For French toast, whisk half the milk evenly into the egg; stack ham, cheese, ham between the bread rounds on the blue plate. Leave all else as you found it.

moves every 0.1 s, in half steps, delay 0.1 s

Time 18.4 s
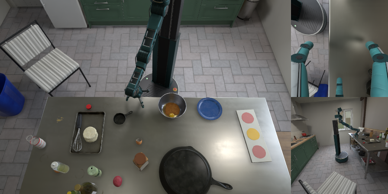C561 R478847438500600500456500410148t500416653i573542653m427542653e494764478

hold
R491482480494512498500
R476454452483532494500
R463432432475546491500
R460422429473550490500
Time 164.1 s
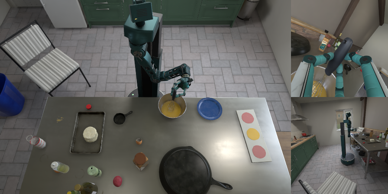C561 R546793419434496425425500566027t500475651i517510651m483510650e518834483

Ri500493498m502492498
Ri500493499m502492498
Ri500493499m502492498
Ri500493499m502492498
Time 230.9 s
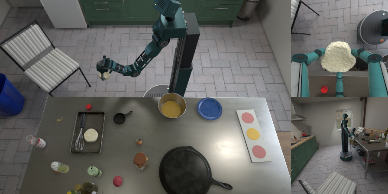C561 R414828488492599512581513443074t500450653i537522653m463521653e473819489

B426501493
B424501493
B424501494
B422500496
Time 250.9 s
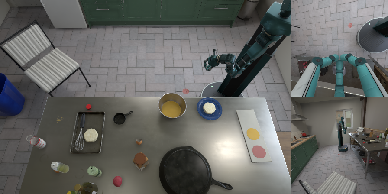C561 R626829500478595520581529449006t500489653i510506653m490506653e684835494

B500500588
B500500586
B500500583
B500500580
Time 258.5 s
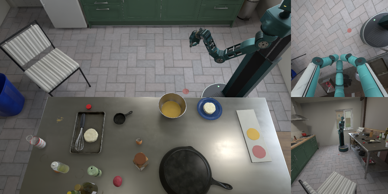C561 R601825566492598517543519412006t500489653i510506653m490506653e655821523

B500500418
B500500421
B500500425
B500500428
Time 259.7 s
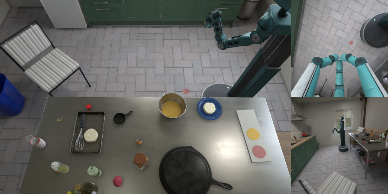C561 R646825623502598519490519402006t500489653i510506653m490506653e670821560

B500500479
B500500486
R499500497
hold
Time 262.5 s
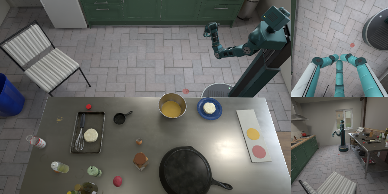C561 R652861627503598519485519403006t500489653i510506653m490506653e673855562

R500546500e501544498
R500544500e500544500
R500540500e499544502
R500544500e500544500
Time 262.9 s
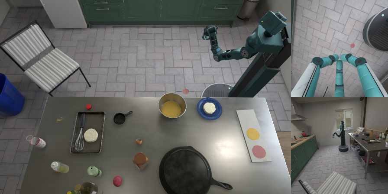C561 R652871627503598519485519403006t500489653i510506653m490506653e673865562

R500544500e501544498
R499544497e501542498
R499538497e499540502
R500540500e500542500
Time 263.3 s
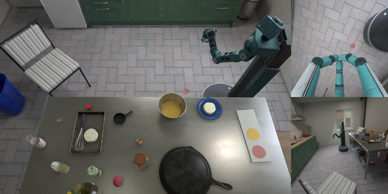C561 R652880627503598519485519403006t500489653i510506653m490506653e673874562

R500542500e500542500
R500544500e500542500
R500540500e499542502
R500542500e499544502
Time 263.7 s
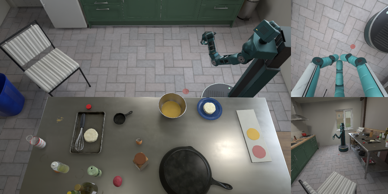C561 R652888627503598519485519403006t500489653i510506653m490506653e673882562

R500546500e500546500
R500546500e500546500
R500544500e500544500
R500544500e500544500
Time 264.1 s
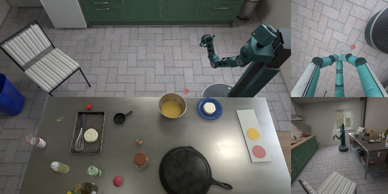C561 R652897627503598519485519403006t500489653i510506653m490506653e673891562

R500542500e500544500
R500544500e500544500
R500544500e500544500
R500544500e500544500
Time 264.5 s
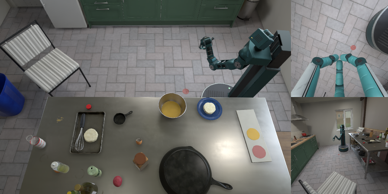C561 R652906627503598519485519403006t500489653i510506653m490506653e673900562

R500544500e500544500
R500542500e500544500
R500544500e500544500
R500542500e500544500
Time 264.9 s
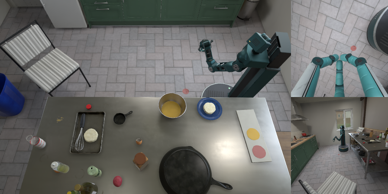C561 R652916627503598519485519403006t500489653i510506653m490506653e673910562

R500538500e499542502
R500530500e497538505
R500524500e497530505
R500518500e499520502
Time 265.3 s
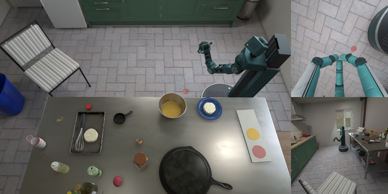C561 R652923627503598519485519403006t500489653i510506653m490506653e673918563

R500512500e500512500
hold
hold
hold
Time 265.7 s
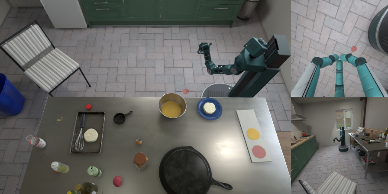C561 R652925627503598519485519403006t500489653i510506653m490506653e673921563

hold
hold
R500508500
R501516498e501516498
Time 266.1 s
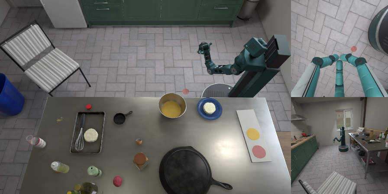C561 R652925627503598519485519403006t500489653i510506653m490506653e673921563

R501528498e500530500
R500536500e499540502
R499544502e500544500
R500552500e502548497
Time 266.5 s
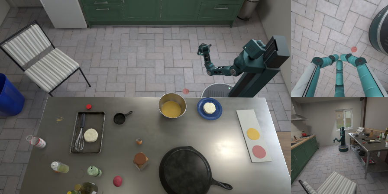C561 R652931627503598519485519403006t500489653i510506653m490506653e673926563

R500556500e503550495
R500552500e502548497
R500546500e501546498
R500544500e500544500
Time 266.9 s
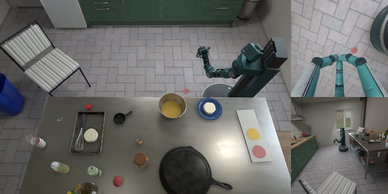C561 R652942627504598519485519403006t500489653i510506653m490506653e673936562

R500540500e499542502
R500542500e500544500
R500542500e500544500
R500544500e500544500
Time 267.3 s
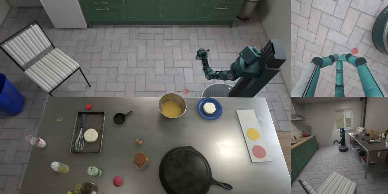C561 R652951627503598519485519403006t500489653i510506653m490506653e673945562

R500546500e500544500
R500544500e500544500
R500544500e500544500
R500544500e500544500
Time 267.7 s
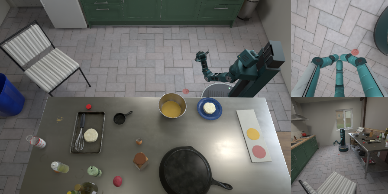C561 R652960627503598519485519403006t500489653i510506653m490506653e673954562

R500544500e500544500
R500542500e500544500
R500540500e499542502
R500542500e500542500
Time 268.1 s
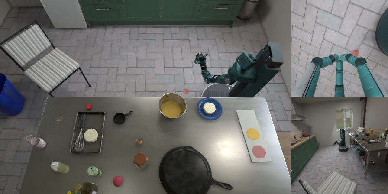C561 R652969627503598519485519403006t500489653i510506653m490506653e673963562

R500542500e500542500
R500544500e500544500
R500544500e500544500
R500540500e499542502
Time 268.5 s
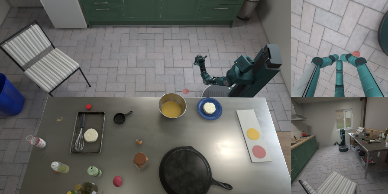C561 R652978627503598519485519403006t500489653i510506653m490506653e673972562

R500532500e497538505
R500522500e496530507
R500512500
hold
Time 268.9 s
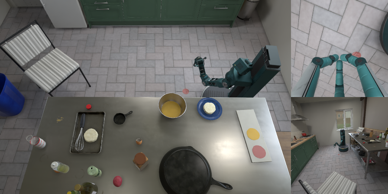C561 R652984627503598519485519403006t500489653i510506653m490506653e673980563

hold
hold
hold
hold
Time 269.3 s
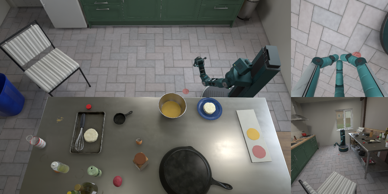C561 R652984627503598519485519403006t500489653i510506653m490506653e673980563

R500494500
R500480500e500482500
R500464500e500464500
R500456500e501456498
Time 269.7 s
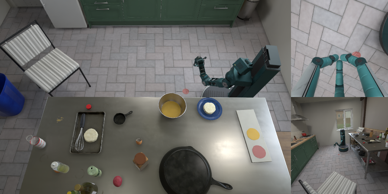C561 R652981627503598519485519403006t500489653i510506653m490506653e672979564

R500464500e502460497
R500476500e502472497
hold
hold
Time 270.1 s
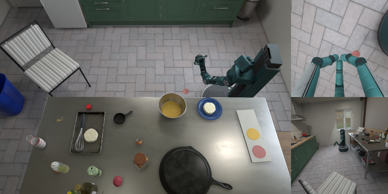C561 R652975627503598519485519403006t500489653i510506653m490506653e673971563

hold
hold
hold
R463520498496512526500t500495500i504502500m496502500
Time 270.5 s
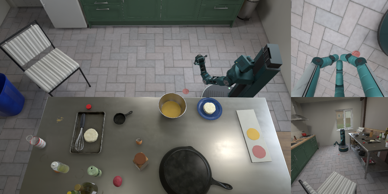C561 R652975627503598519485519403006t500489653i510506653m490506653e673971563

R424540497491526551500t500498500i502501500m498501500
R408550496488534564500t500493500i506504500m494504500
R408544496485538564500t500489500i510506500m490506500
R412540497483540565500t500485500i514508500m486508500
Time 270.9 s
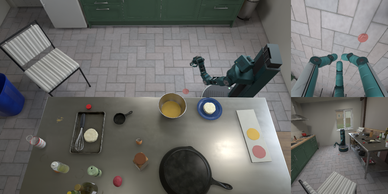C561 R637983626473595515463504407016t500483653i514508652m486508653e674972562

R417534497478542564500t500485500i514508500m486508500
R424530497476544560500
R433526498474548559500
R441524500472548556500
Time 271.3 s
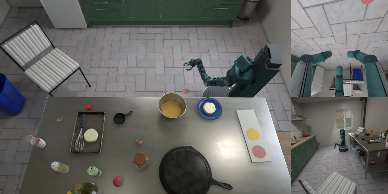C561 R619989626439578515443470424050t500466653i528516652m472516653e676975559

R450524504469550553500
R461524506466552550500
R470524507466554547500
R479526508462554545500
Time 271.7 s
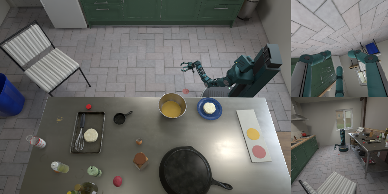C561 R608993627421556526439434457052t500466653i530517652m470517653e678977556

R485530509462554542500
R494536510459556538500
R497540508459556535500
R505544508457556534500
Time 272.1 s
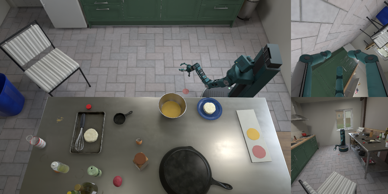C561 R606999629421542544453412501052t500466653i530517652m470517653e680979553

R511548505456556532500
R519554500455558526500
R520558494452558524500
R525564487451558521500
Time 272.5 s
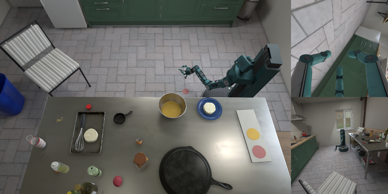C561 R608999630434544561482412544052t500466653i530517652m470517653e681981550

R528566485452558519500
R530570479450558518500
R532570473450558516500
R534570462448558512500
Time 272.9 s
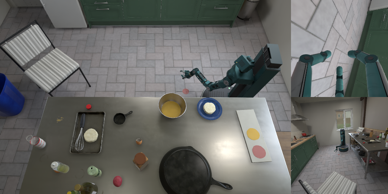C561 R615999626454558567518433572052t500466653i530517652m470517653e683983548

R533572455447556509500
R533572448445556508500
R532568442445556508500
R530564434446556506500
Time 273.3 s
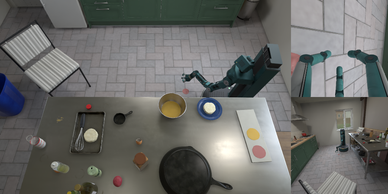C561 R622999616475580555553464577052t500466653i530517652m470517653e685984545

R529562428446556503500
R526556422443556500500
R523548420444554498500
R519540422449548498500
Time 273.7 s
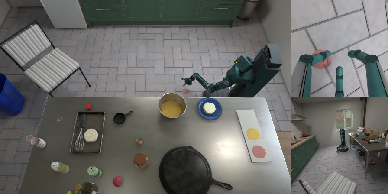C561 R628999601490596527581492558052t500466653i530517652m470517653e687985543

R513534430454540497500
R509522452468530499500
R505514470479518499500
R504506486490508501500
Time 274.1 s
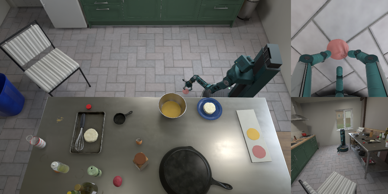C561 R631999587495600501594504535052t500466653i530517652m470517653e688986541

hold
hold
R500500500
hold
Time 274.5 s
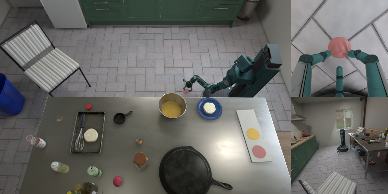C561 R631999586495600498594505533052t500466653i530517652m470517653e688986541

hold
R500534504502502497500
R499566509503502492500
R499570509504500490500
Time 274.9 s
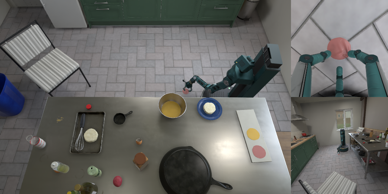C561 R631999586497600499595504532052t500466653i530517652m470517653e688986542

R498552506
R501534503
R502524501
R503516499
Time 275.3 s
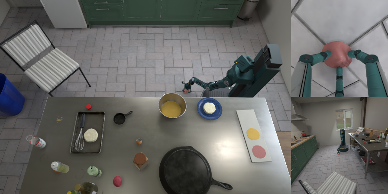C561 R631999588500600500595500533052t500466653i529517652m470518652e682982548

Rt500503500i498499500m502499500
Rt500508500i494496500m499500500
Rt500512500i491495501
Rt500499500i491495501
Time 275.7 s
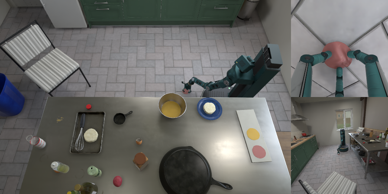C561 R631999588499600500594501533050t500469653i527516652m468518652e682982548

Ri490494501m499500501
Rt500505498i495497498m505497499
Rt500515496i489493494m514492496
Rt500521493i482489489m522487492
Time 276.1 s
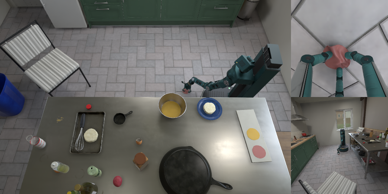C561 R631999589499600501595500532043t500472652i521512652m468519651e682982549

R504512493498500499500t500516494i484491491m521488493
Rt500512496i489494494m514492495
Rt500507498i493496498m507496498
Rt500508498i493496498m505497499
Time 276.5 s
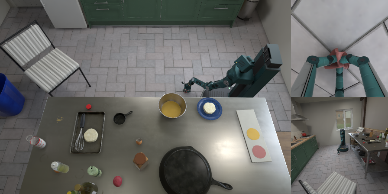C561 R631999588500600500595500532007t500487647i507504645m488507645e681982549

Rt500508498i492495497m506497498
Rt500509497i491495496m507496497
Rt500510496i490494495
Rt500511496m508496496
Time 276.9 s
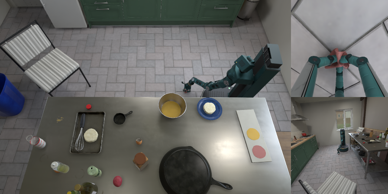C561 R631999588499600500595501533006t500488648i507504646m488507647e682982549

R506508499
R506508499i489494494m508495496
R506506499t500511495
Rt500512495i488493494
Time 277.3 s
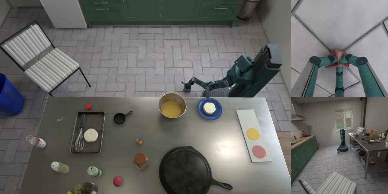C561 R631999588499600500595501533005t500488649i507504647m488507647e682982549

R506504499m509495495
R506502499i488493493
R506500499t500513493i487493492m510494494
R504498498t500514493
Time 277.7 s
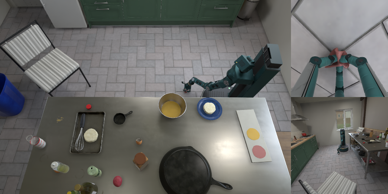C561 R631999588499600500595501533005t500488650i507504648m489507647e682982548

R501488498
R498478499
R500474500i486492492
R500470500
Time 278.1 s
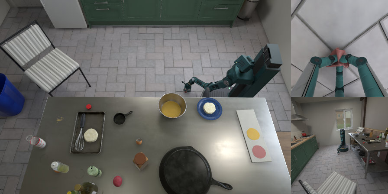C561 R631999588500600500595500532005t500489650i507504648m489506647e683983547

R501458498
R500444500t500514493i486492491m510494494
R500436500
R500434500
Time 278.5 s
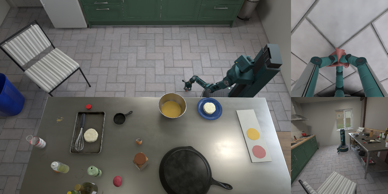C561 R631999588500600500595500532005t500489651i507504648m489506647e686985543

R500440500t500515492m511494494
R500450500
R500464500
R500478500i485491491
